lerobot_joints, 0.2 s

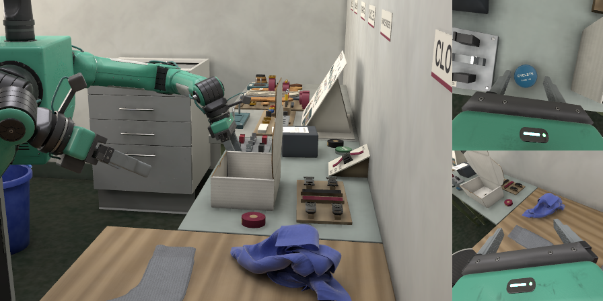R joints -21 49 69 119 -82 88 -34, 386 -571 218, 78 36 -51, 49 -86 14, 110. L joints 77 38 -82 109 -121 81 60, 616 119 32, 39 -8 -92, -21 -98 -1, 72. Torso joints 522. Base. Camera 512 -1534 513, 4 96 -27, 100 -4 0
{"right_j1.pos": -20.6, "right_j2.pos": 49.0, "right_j3.pos": 69.2, "right_j4.pos": 119.3, "right_j5.pos": -82.0, "right_j6.pos": 87.6, "right_j7.pos": -33.7, "right_grip.pos": 100, "left_j1.pos": 76.6, "left_j2.pos": 37.6, "left_j3.pos": -82.3, "left_j4.pos": 109.1, "left_j5.pos": -120.7, "left_j6.pos": 80.9, "left_j7.pos": 59.7, "left_grip.pos": 66, "t1.pos": 521.8, "forward.pos": 0.0, "left.pos": 0.0, "turn_left.pos": 0.0}

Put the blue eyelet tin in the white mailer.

{"right_j1.pos": -20.6, "right_j2.pos": 48.9, "right_j3.pos": 69.2, "right_j4.pos": 119.3, "right_j5.pos": -82.0, "right_j6.pos": 87.6, "right_j7.pos": -33.7, "right_grip.pos": 100, "left_j1.pos": 75.7, "left_j2.pos": 37.5, "left_j3.pos": -82.7, "left_j4.pos": 108.4, "left_j5.pos": -121.6, "left_j6.pos": 79.9, "left_j7.pos": 59.4, "left_grip.pos": 66, "t1.pos": 521.8, "forward.pos": 0.0, "left.pos": -0.1, "turn_left.pos": 0.0}
